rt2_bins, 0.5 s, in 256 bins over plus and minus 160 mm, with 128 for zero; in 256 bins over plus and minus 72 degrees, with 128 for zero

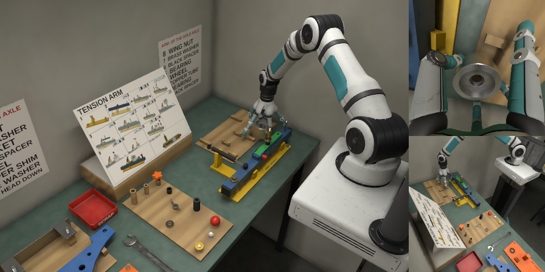R 550 -357 39, 0 0 -100, 80 -59 0, 81, tips 0 -48 146, 101 -33 139, 28 40 146, -28 40 146, -103 -33 137. Base. Camera -17 802 953, 49 -62 -61, -78 -63 2

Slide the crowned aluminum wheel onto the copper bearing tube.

0 123 133 159 128 128 128 148 128 128 128 127 128 129 128 127 128 128 128 128 135 130 132 128 128 128
